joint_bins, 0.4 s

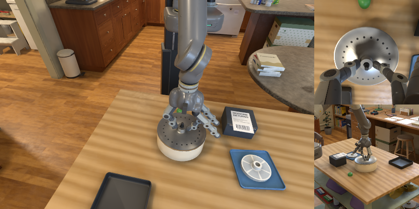R joints 16 50 9 99 -23 37 -83, 614 -85 106, 0 0 -100, 26 96 0, 30, tips 0 -28 176, 30 125 157, 0 25 178, -30 125 157. Torso joints 892. Base. Camera 1043 -203 594, -75 4 -66, 5 100 0

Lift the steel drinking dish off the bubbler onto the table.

129 121 130 130 128 134 126 20 128 144 122 128 118 136 128 106 118 128 119 136 128 128 128 128
